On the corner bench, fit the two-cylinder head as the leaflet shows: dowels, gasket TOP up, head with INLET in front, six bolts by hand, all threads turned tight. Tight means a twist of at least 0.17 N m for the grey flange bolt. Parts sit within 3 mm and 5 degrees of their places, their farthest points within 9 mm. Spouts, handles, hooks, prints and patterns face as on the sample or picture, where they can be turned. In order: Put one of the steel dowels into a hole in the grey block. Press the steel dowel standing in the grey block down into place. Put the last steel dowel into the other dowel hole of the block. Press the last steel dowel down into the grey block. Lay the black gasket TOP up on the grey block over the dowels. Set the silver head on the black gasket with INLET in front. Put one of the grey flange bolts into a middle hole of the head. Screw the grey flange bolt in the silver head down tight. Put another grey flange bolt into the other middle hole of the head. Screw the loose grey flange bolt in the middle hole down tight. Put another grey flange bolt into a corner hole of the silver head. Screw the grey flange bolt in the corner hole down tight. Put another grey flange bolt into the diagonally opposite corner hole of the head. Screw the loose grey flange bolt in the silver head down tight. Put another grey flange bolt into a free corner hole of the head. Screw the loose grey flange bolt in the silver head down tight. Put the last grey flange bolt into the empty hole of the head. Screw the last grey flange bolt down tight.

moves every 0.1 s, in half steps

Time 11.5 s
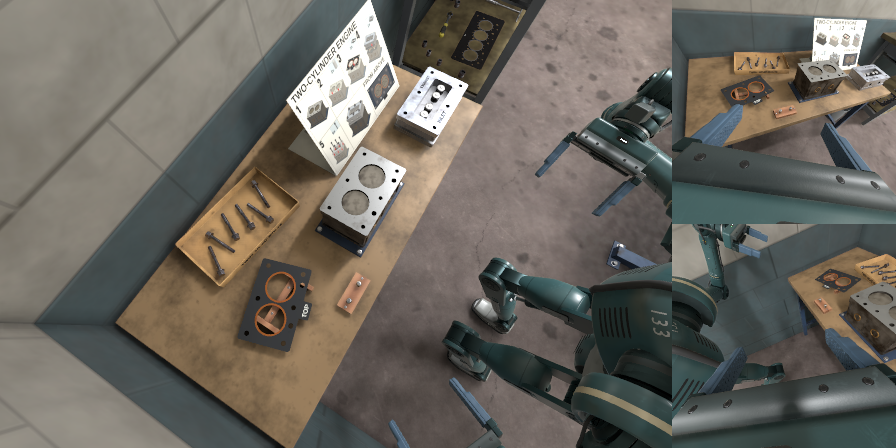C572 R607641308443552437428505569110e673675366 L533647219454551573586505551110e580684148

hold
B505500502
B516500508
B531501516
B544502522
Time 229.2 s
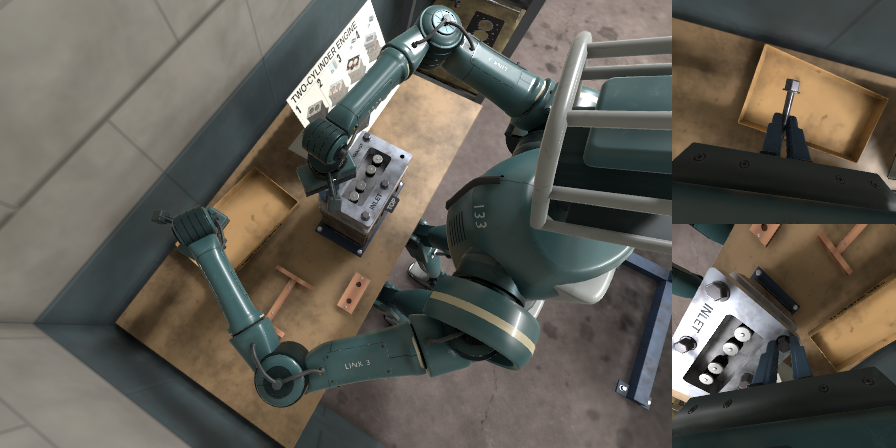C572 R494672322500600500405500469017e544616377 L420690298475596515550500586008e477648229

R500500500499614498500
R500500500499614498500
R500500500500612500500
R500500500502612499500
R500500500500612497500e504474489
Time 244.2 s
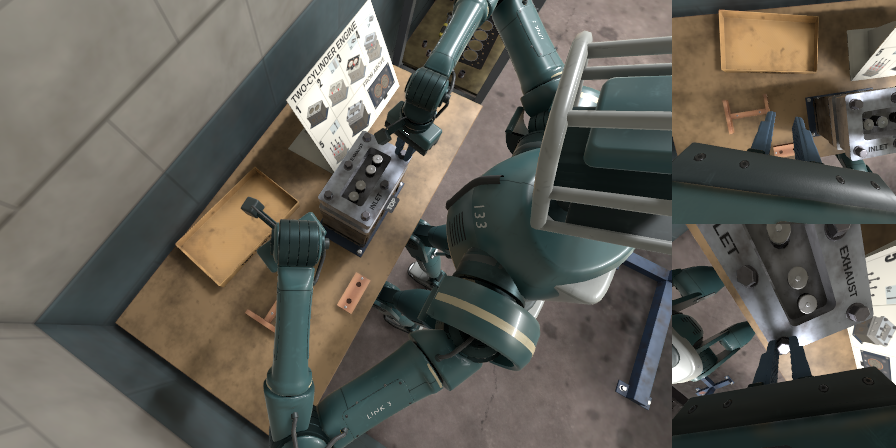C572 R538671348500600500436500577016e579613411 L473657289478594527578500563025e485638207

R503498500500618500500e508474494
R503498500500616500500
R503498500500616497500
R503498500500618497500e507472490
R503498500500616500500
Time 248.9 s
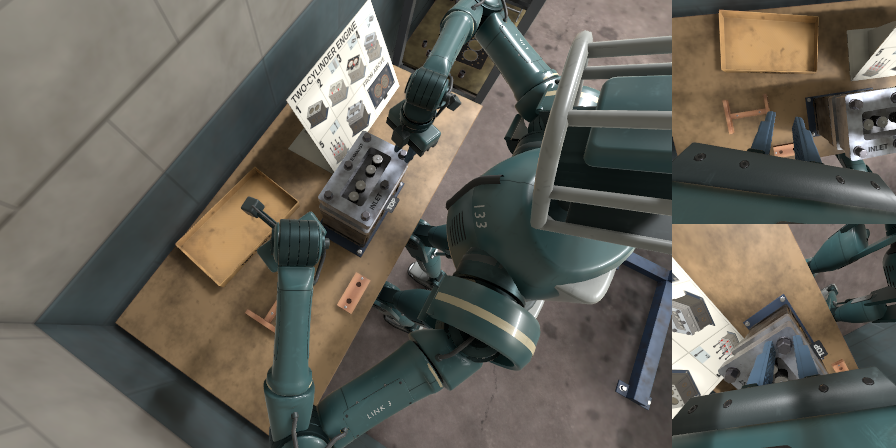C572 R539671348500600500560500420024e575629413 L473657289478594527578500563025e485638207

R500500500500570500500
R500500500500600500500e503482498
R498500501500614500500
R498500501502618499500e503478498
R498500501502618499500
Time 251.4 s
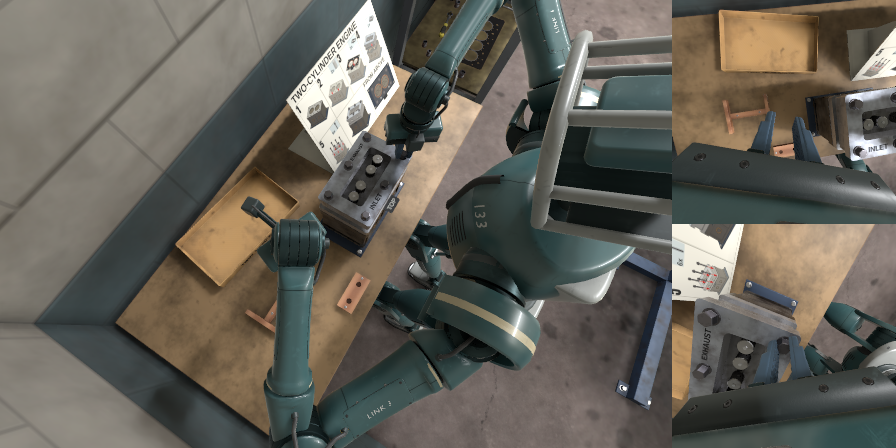C572 R538672348500600501600500498016e583599406 L473657289478594527578500563025e485638207

R502500499499522498500
hold
hold
hold
R500500500500484500510
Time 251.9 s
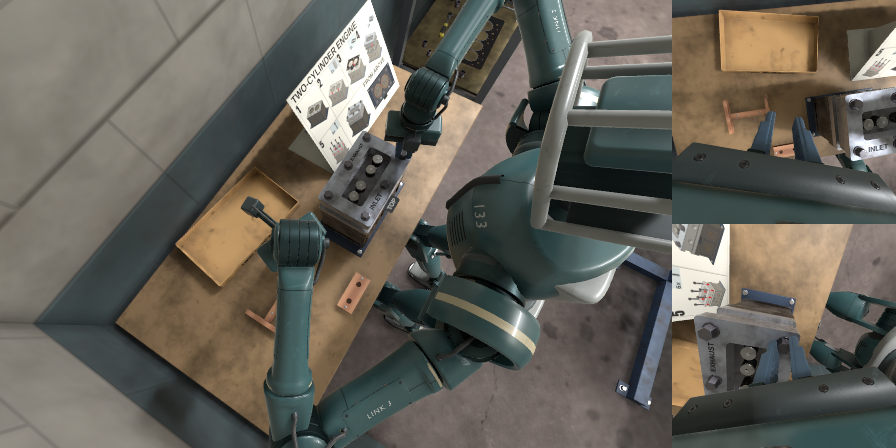C572 R538672348500600501599500490016e583598405 L473657289478594527578500563025e485638207

R500500500500464500500
R500500500499430498500
R500500500499398498500e496522511
R500500500498386501500
R500500500498384501500
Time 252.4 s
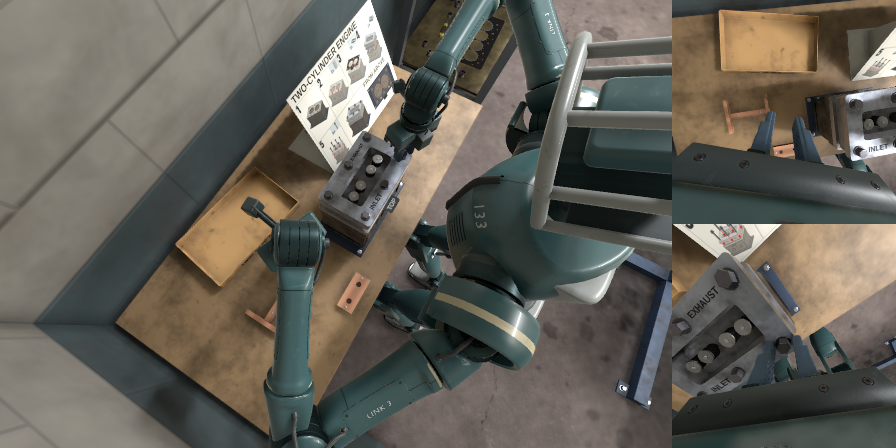C572 R538672348500600500575500566026e582603408 L473657289478594527578500563025e485638207

R500500500500382500500
R498500501500382500500e493520508
R498500501500384500500
R500500500500384500500
R500500500498384501500
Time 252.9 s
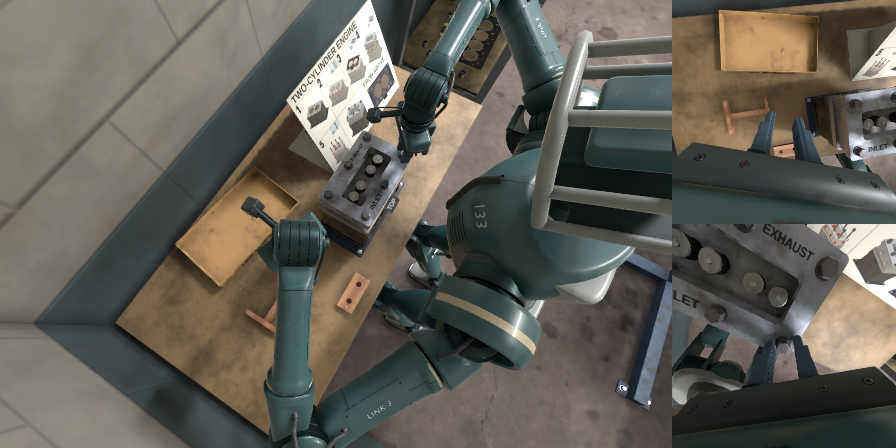C572 R538672348500600500473500596026e580611410 L473657289478594527578500563025e485638207

R500500500498382501500e498520507
R502500499500382500500
R500500500500384500500
R500500500498384501500
R500500500500382500500e495516504
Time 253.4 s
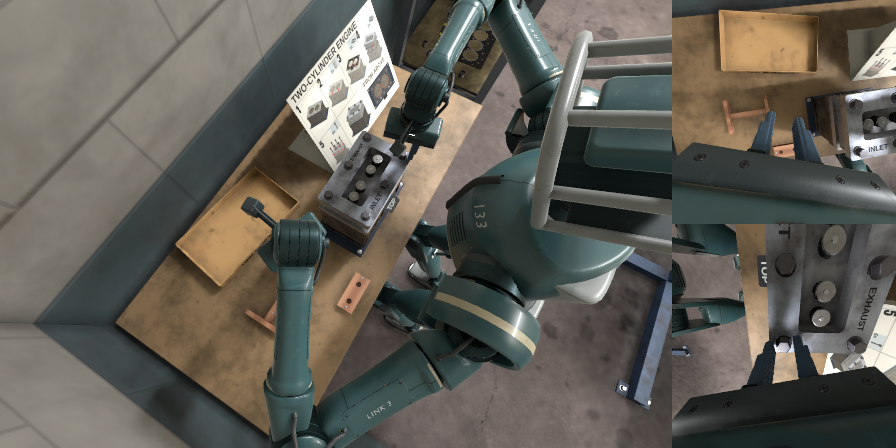C572 R539672348500600500402500518026e578617412 L473657289478594527578500563025e485638207

R500500500500382500500
R500500500500384500500
R500502500500384500500e495520504
R500500500500382500500
R500500500500384500500
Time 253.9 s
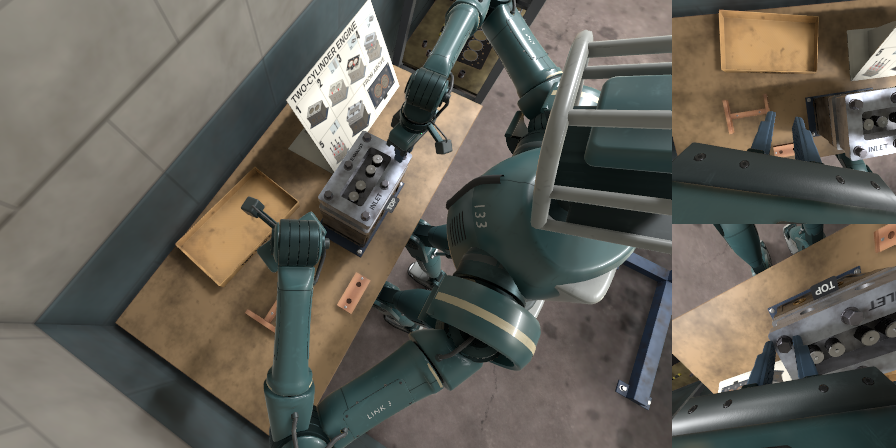C572 R538672348500600500433500426026e577622412 L473657289478594527578500563025e485638207

R500500500500384500500e496516501
R500500500500382500500
R500500500500382500500
R500500500500384500500e494516499
R500500500500392500500
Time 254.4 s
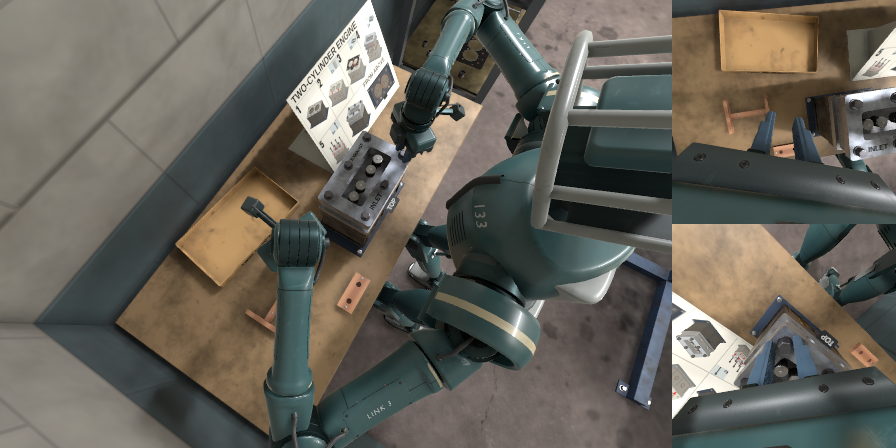C572 R538672348500600501546501411026e575628413 L473657289478594527578500563025e485638207

R500500500500432500500
R500500500500476500500
hold
hold
R500500500500516500474
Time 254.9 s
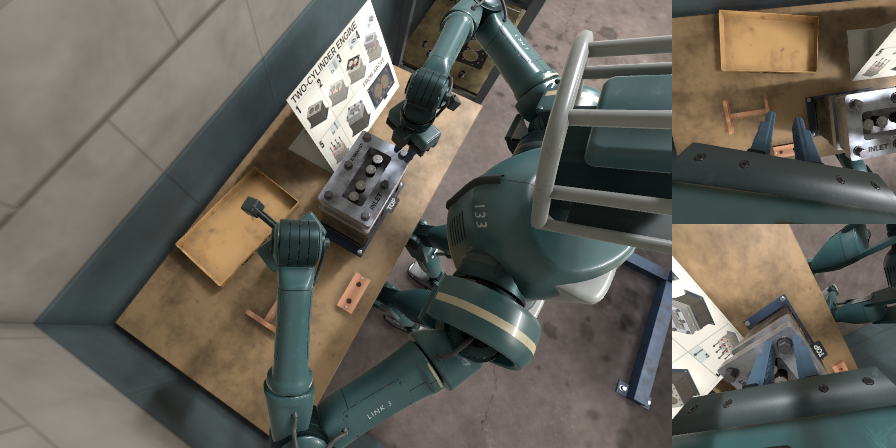C572 R539672348500600500562500421026e575629413 L473657289478594527578500563025e485638207

R500500500500536500500
R500500500500570500500e503482498
R498500501500602500500
R498500501500616500500
R498500501500618500500
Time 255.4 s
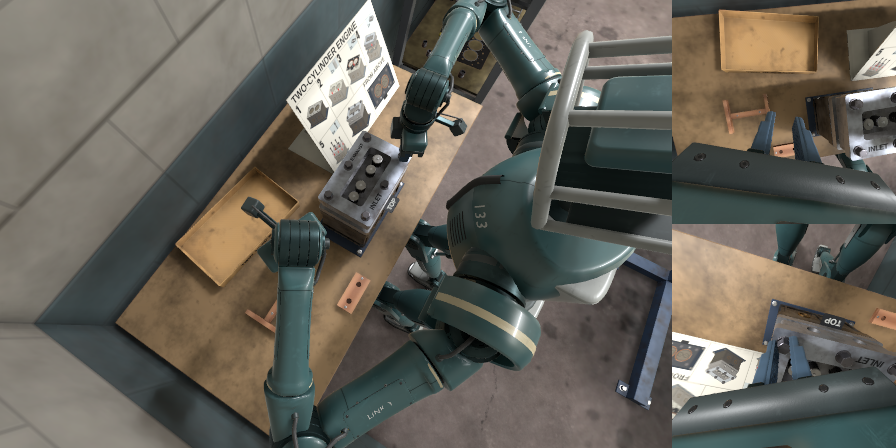C572 R539672348500600500483500401016e576626413 L473657289478594527578500563025e485638207

R498500501500618500500e506478498
R498500501500618500500
R500500503500618500500
R500500503500618500500e506480498
R500500503500618500500
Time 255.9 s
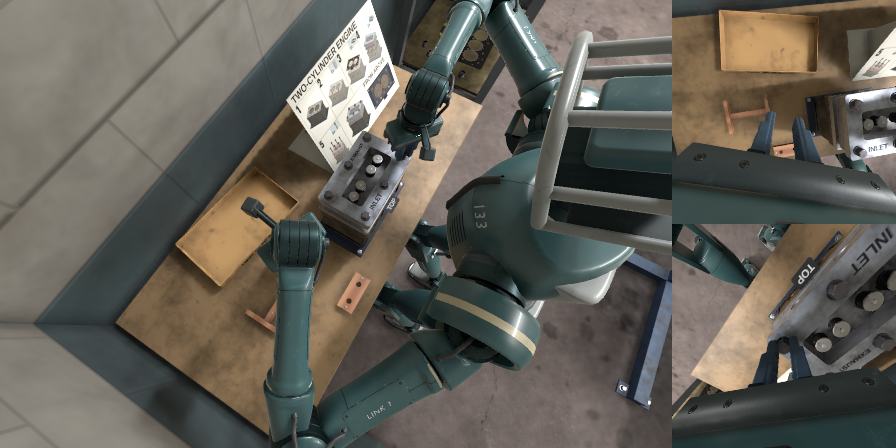C572 R538672348500600500404500472016e577620412 L473657289478594527578500563025e485638207

R500500503500618500500
R501500504499618498500e510476497
R501500504499618498500
R501500504502618499500
R502500503502618499500
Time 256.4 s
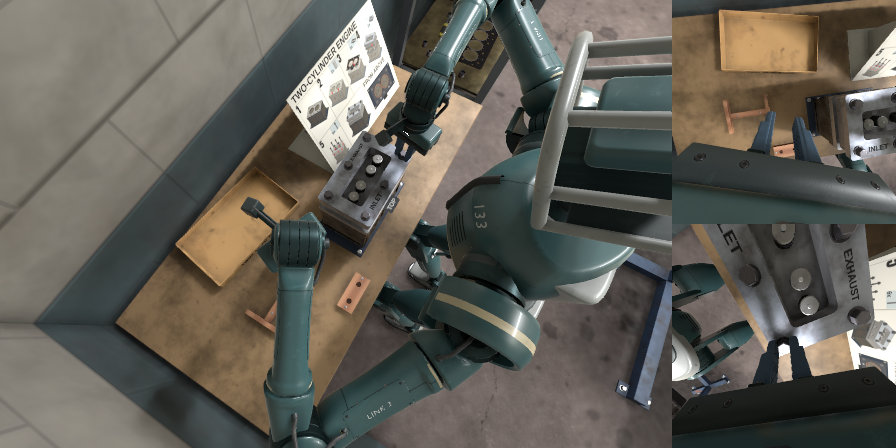C572 R538672348499600500433500574016e579615411 L473657289478594527578500563025e485638207

R502500503500616497500e507472492
R502500503500618497500
R502500503500618497500
R502500503500618497500
R503500500500616497500
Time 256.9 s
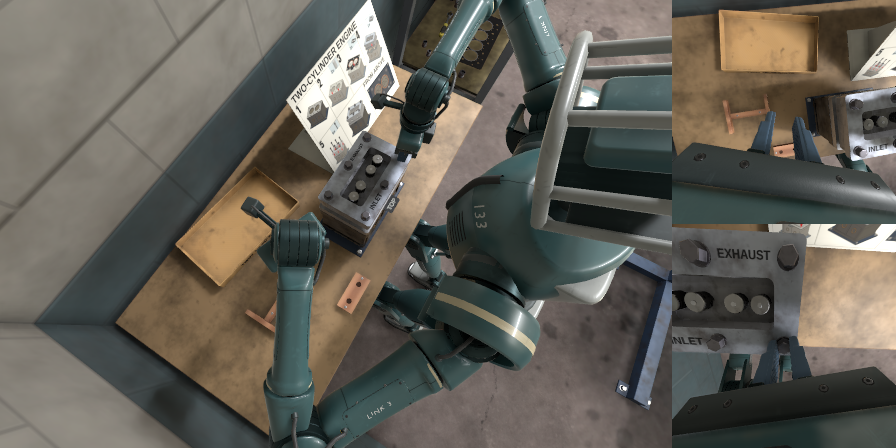C572 R538672348499600500527500596016e581608410 L473657289478594527578500563025e485638207

R503500500500618497500e506472491
R503502500499618498500
R503502500499616498500
R503502500499616498500e508472487
R502502499499610498500
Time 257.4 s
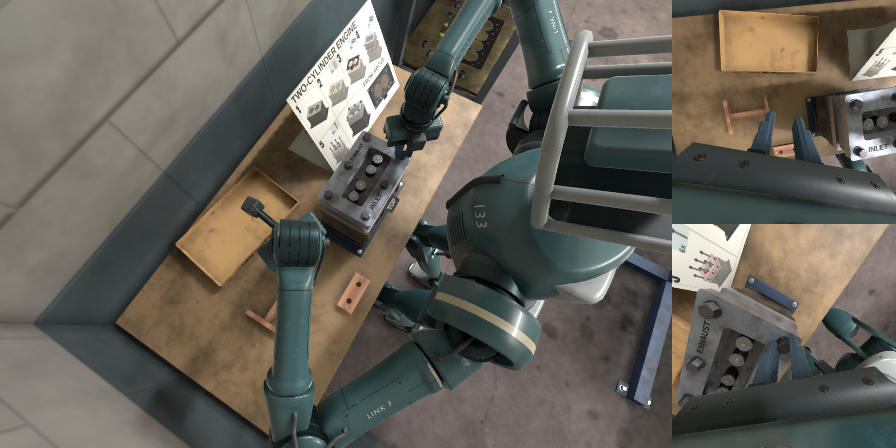C572 R538672348500600500600500507016e582601407 L473657289478594527578500563025e485638207

R500502500500568500500
R500500500500522500500
hold
hold
R500500500500484500510
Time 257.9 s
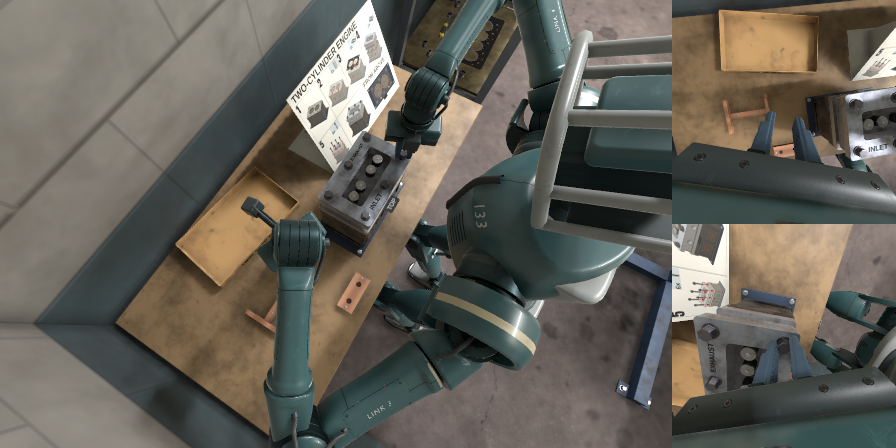C572 R538672348500600500599500489016e583599406 L473657289478594527578500563025e485638207

R500500500500464500500
R500500500500430500500
R500500500500398500500
R500500500500386500500e493524510
R500500500500382500500
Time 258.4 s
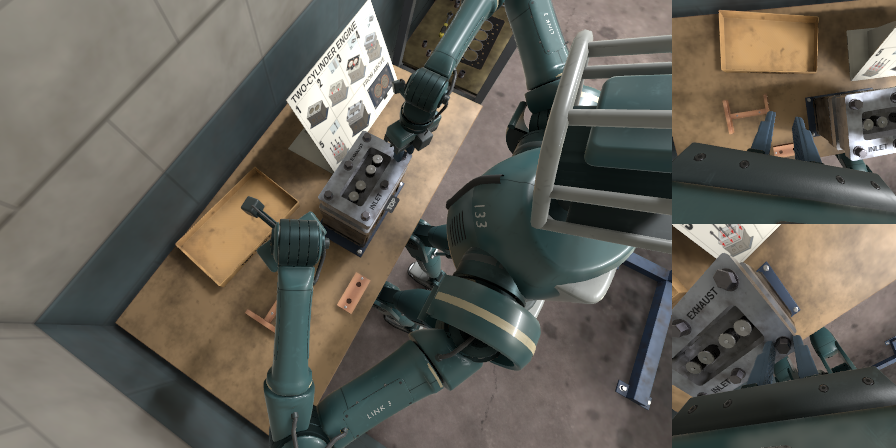C572 R538672348500600500575500566026e582604408 L473657289478594527578500563025e485638207

R500500500500382500500
R500502500500384500500e493524508
R500500500500384500500
R500500500498382501500
R500500500498382501500e496520505
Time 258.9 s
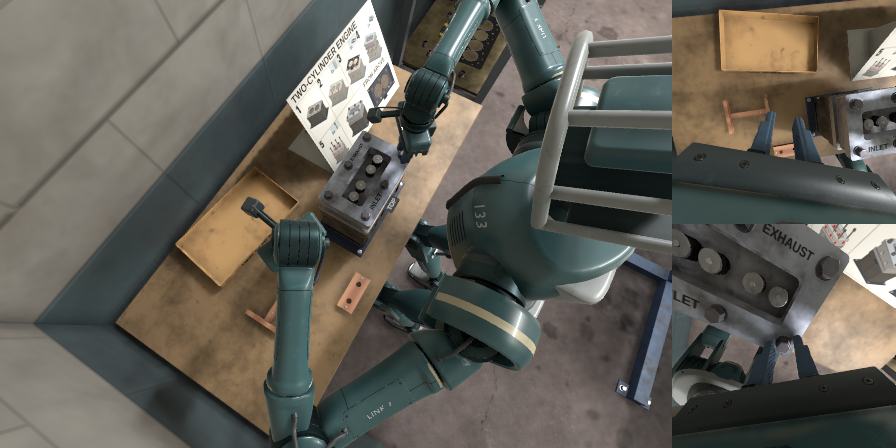C572 R538672348500600500484500599026e580611411 L473657289478594527578500563025e485638207

R500500500500384500500
R500500500500382500500
R500502500500382500500
R500500500500382500500e495518504
R500500500500384500500
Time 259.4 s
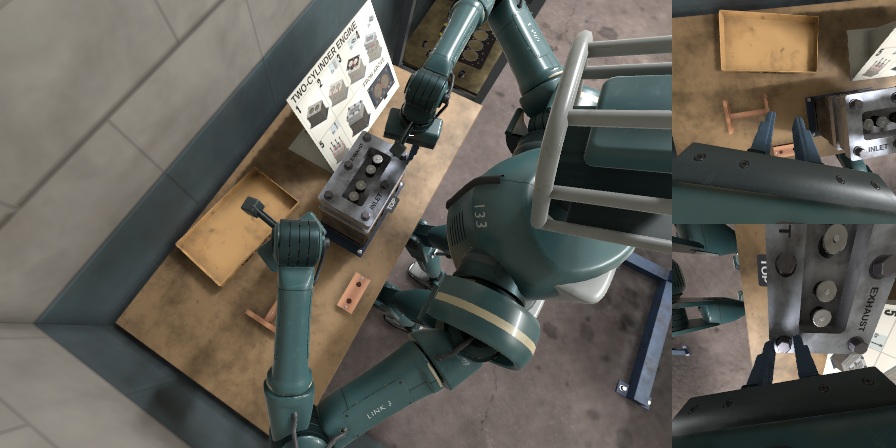C572 R539672348500600501402500518026e578617412 L473657289478594527578500563025e485638207

R500500500500384500500
R500500500500382500500e495518504
R500500500500382500500
R500500500500384500500
R500500500500384500500e496516501
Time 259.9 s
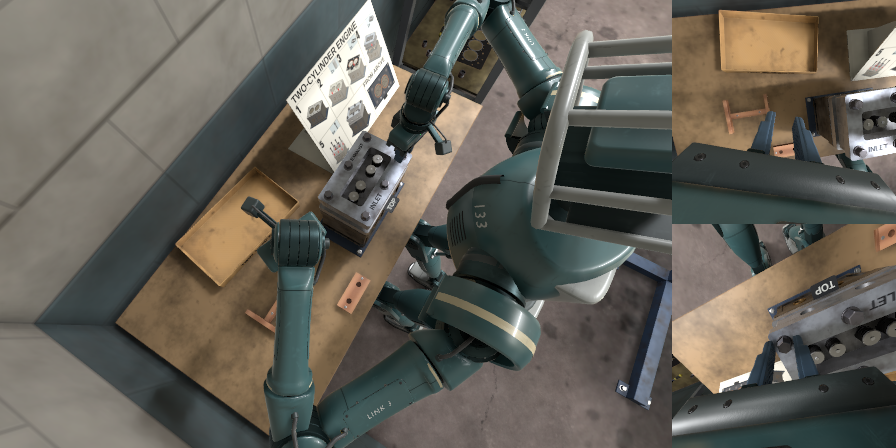C572 R539672348500600501441500420026e577623412 L473657289478594527578500563025e485638207

R500500500500382500500
R500500500499382498500
R500502500500382500500e497518502
R500500500500382500500
R500500500500392500500
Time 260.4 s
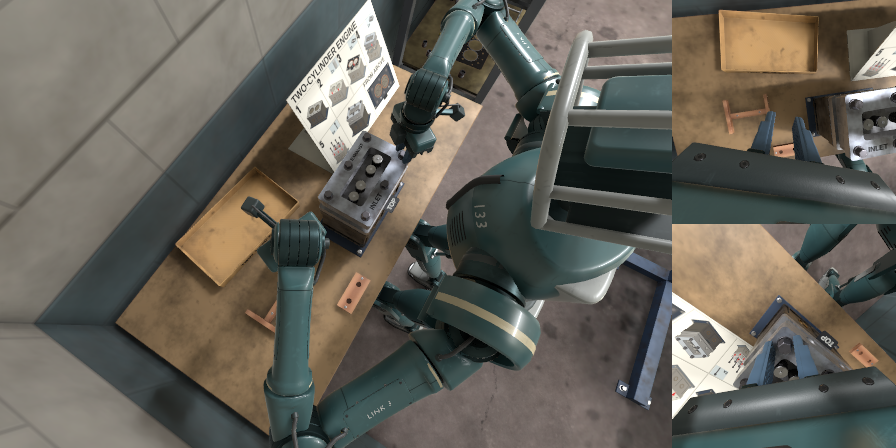C572 R539672348500600500546500411026e575628413 L473657289478594527578500563025e485638207

R500500500500434500500
R500500500500478500500
R500500500500496500500
hold
R500500500500502500474
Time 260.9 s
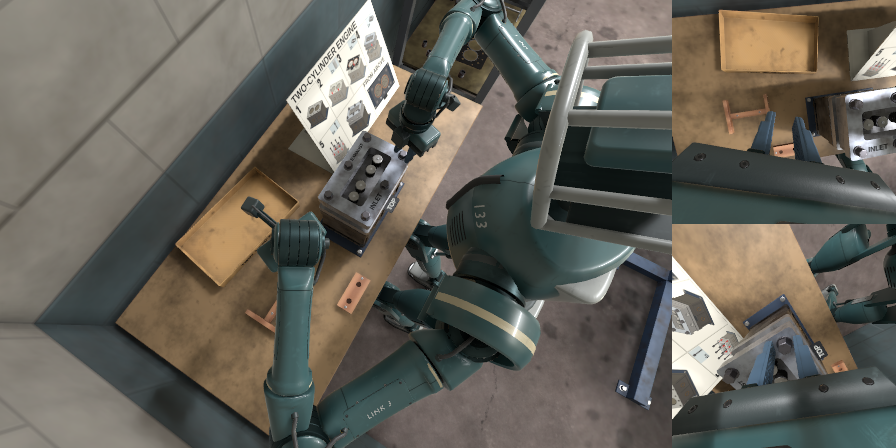C572 R538672348500600500563500422026e575629413 L473657289478594527578500563025e485638207

R500500500500516500500
R500500500500536500500e502490499
R498500501500568500500
R498500501500598500500
R498500501502610499500e504478499
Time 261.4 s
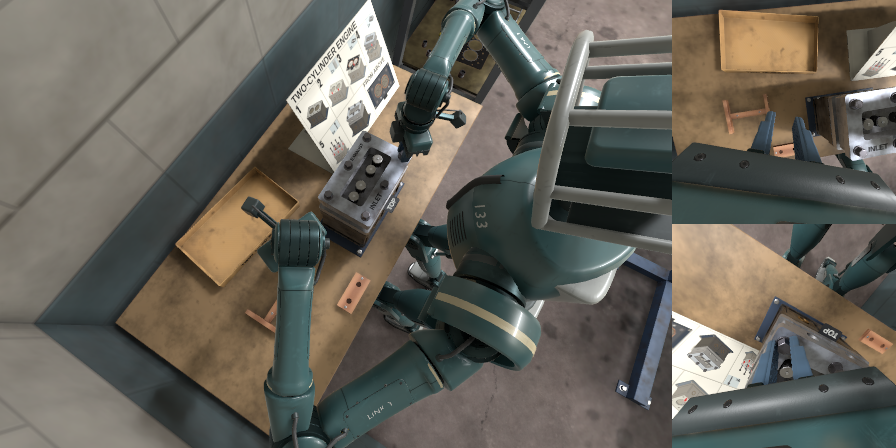C572 R539672348500600500508500400017e576627413 L473657289478594527578500563025e485638207

R498500501502614499500
R498500501500614500500
R500500503500614500500
R500500503502614499500e507476500
R500500503502614499500
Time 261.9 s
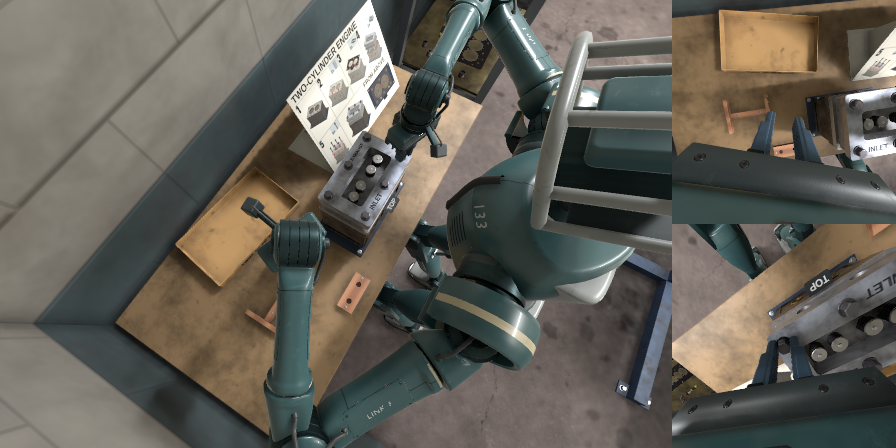C572 R539672348500600500416500446017e577622412 L473657289478594527578500563025e485638207

R500500503502614499500
R500500503502614499500
R501500504502616499500e506478498
R501500504502614499500
R501500504500614497500
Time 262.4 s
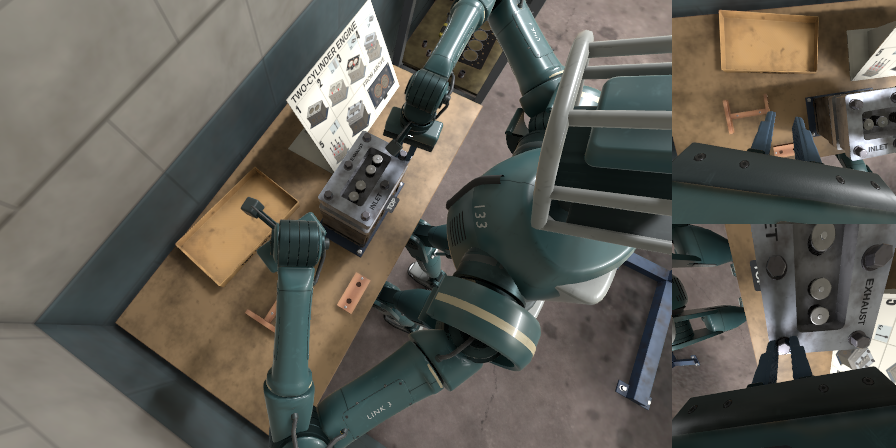C572 R538672348499600500413499548017e578617412 L473657289478594527578500563025e486638207

R501500504500614497500e506476495
R502500503500614497500
R502500503500614497500
R502500503500614497500
R502500503500612497500e507474492
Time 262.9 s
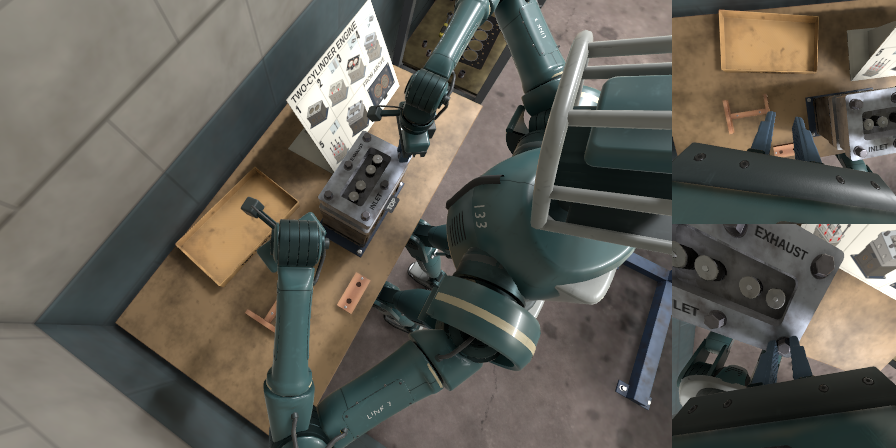C572 R538672348499600501502500600017e580611411 L473657289478594527578500563025e485638207

R502500503499612498500
R503500500499614498500
R503500500499614498500
R503500500499608498500e507474490
R503500500499584498500
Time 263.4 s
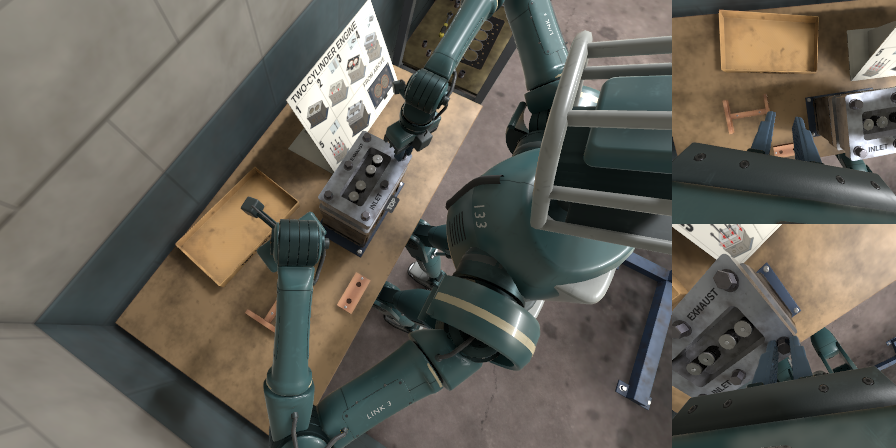C572 R538672348500600501587500550017e581604408 L473657289478594527578500563025e485638207

R502500499499558498500
R500500500499546498500
R501500502500542500500
R501500502500532500500
R500500500500520500500
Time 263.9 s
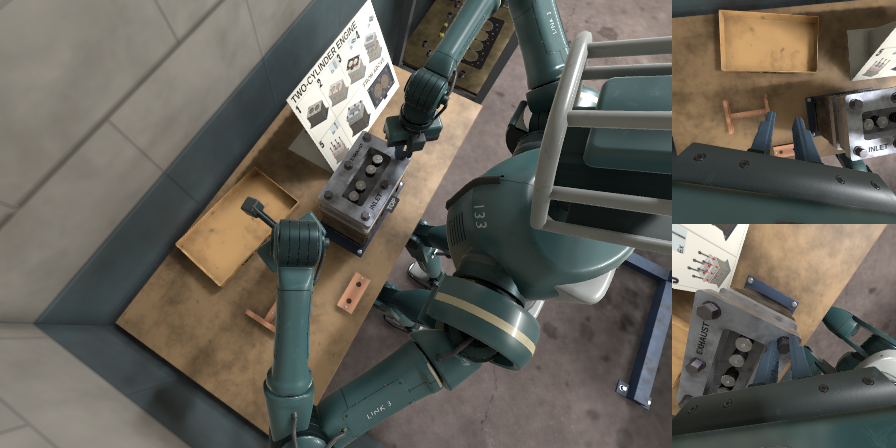C572 R538672348500600500599500516016e582602407 L473657289478594527578500563025e485638207

R500500500500516500500
R500500500500496500500
hold
hold
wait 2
R500500500500504500500
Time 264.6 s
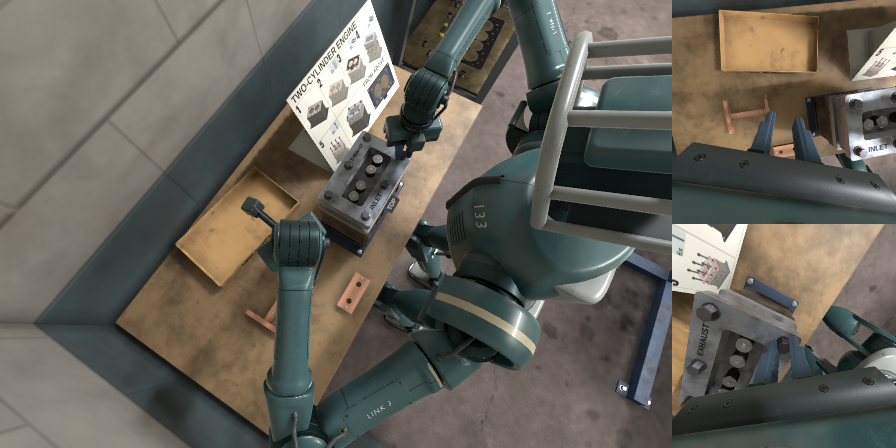C572 R538672348500600500599500515016e582602407 L473657289478594527578500563025e485638207

R500500500500512500500
hold
hold
R500500500500504500540
R500500500500504500540
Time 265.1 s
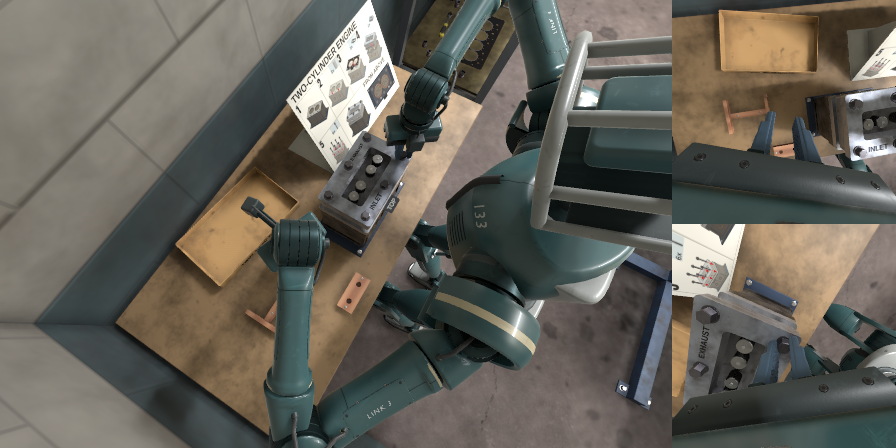C572 R538672348500600500599500511020e582602407 L473657289478594527578500563025e485638207

R500500500500504500540
R500500500500502500540
R500500500500500500532
hold
hold
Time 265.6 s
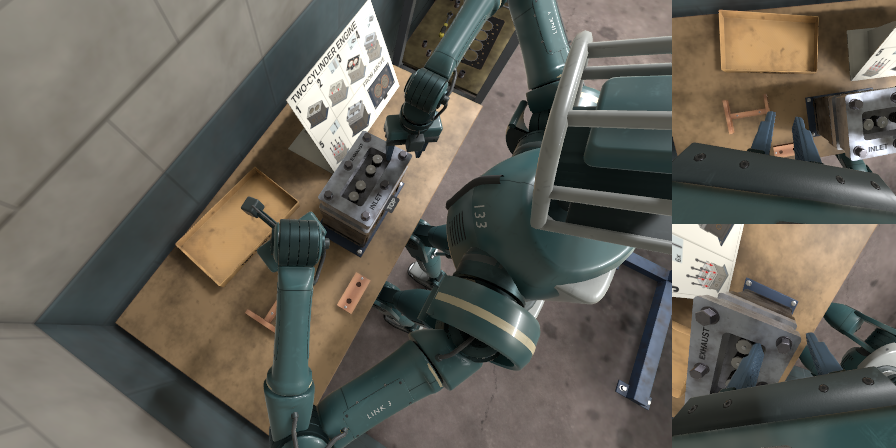C572 R538672348500600500600500510060e582601407 L473657289478594527578500563025e485638207

hold
R501496502
R501472504500498500500
R500446513501490504500
R499442546504466509500
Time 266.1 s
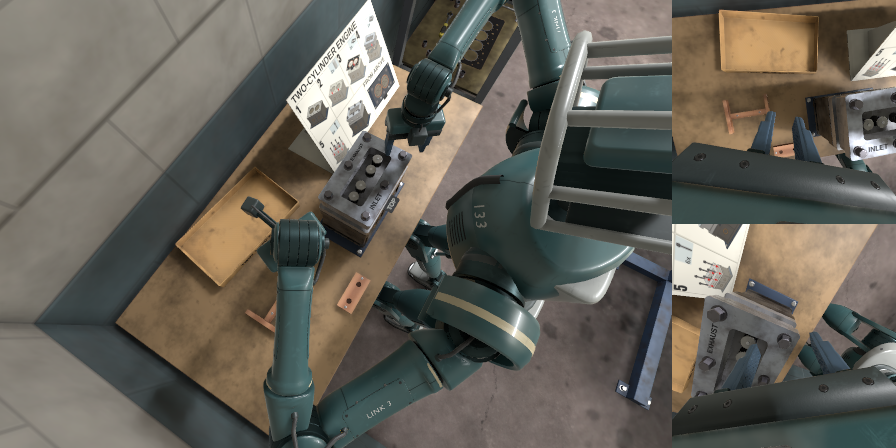C572 R538666349499600500599501513070e586600408 L473657289478594527578500563025e485638207

R498450578506442515500
R498460591510426517500
R499470593514420519500e584538533
R496478592520418520500e583540525
R496482592521420519500e576544519
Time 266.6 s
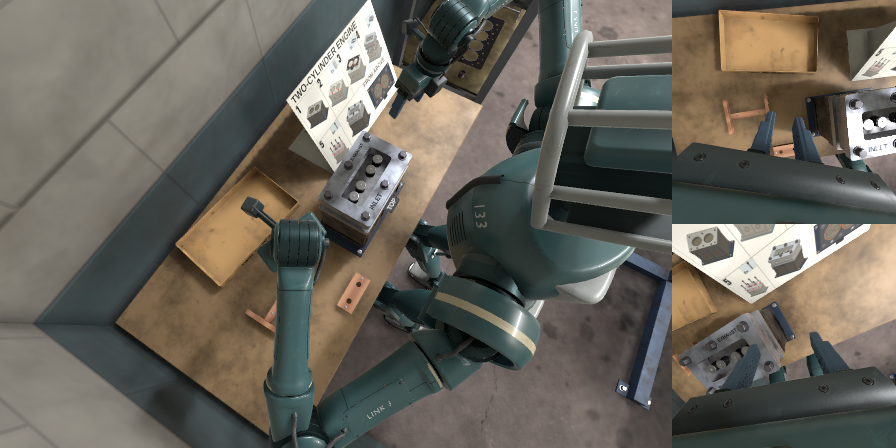C572 R538656373480598504568510573070e608609417 L473657289478594527578500563025e485638207

R498486591522426516500
R498492588523436515500
R500508570520454510500
R499520546512472506500
R498516521
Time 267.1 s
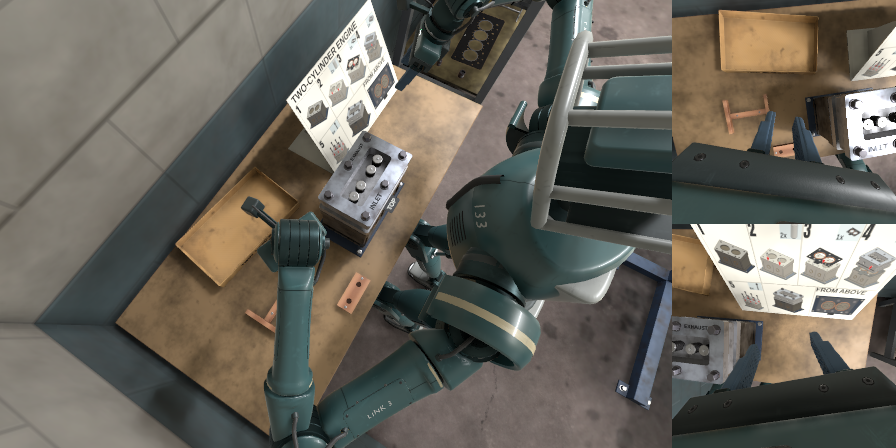C572 R537656394467594507522501597070e623620419 L473657289478594527578500563025e485638207

hold
hold
hold
hold
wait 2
R500500500500498500500
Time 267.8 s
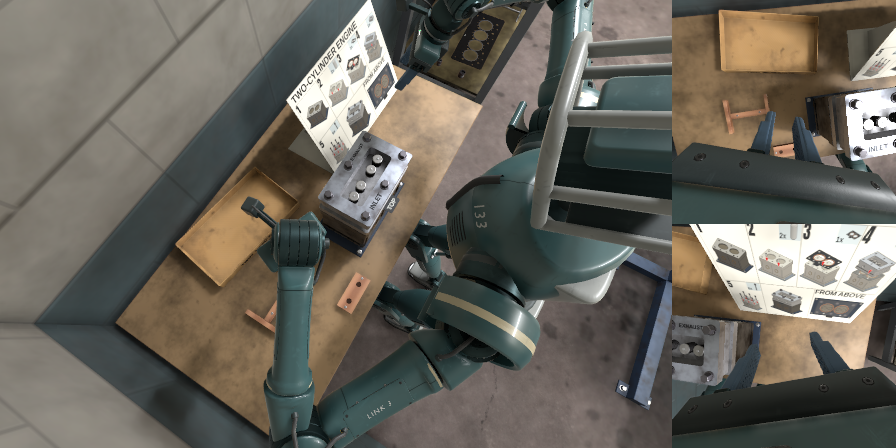C572 R537656395467594507521500598070e623621419 L473657289478594527578500563025e485638207

hold
hold
hold
hold
hold
